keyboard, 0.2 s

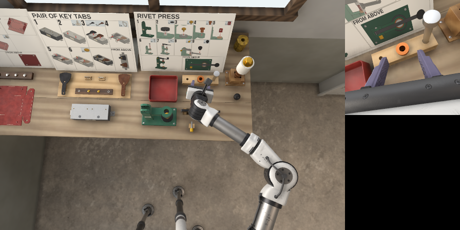R 125 982 327, 13 70 70, 98 1 -19, 59. Camera 1066, -1 98 18, 100 1 0

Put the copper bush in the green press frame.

> r1 w4
